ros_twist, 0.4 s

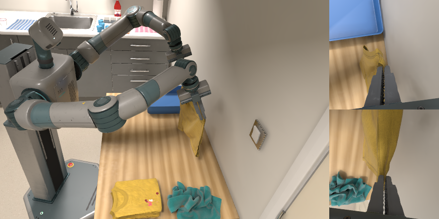R 794 -55 1138, 41 12 -91, 87 26 42, 4. L 689 296 1138, 38 12 -92, 88 26 40, 3. Base. Camera 704 -914 1798, -7 79 -61, 98 16 8

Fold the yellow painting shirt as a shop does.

right_twist: {linear: {x: 0.058, y: 0.015, z: 0.038}, angular: {x: 0.05, y: -0.13, z: 0.00}}
right_gripper: {position: 0.004}
left_twist: {linear: {x: 0.056, y: 0.018, z: 0.035}, angular: {x: 0.05, y: -0.17, z: 0.00}}
left_gripper: {position: 0.000}
cmd_vel: {linear: {x: 0.000, y: 0.000}, angular: {z: 0.000}}
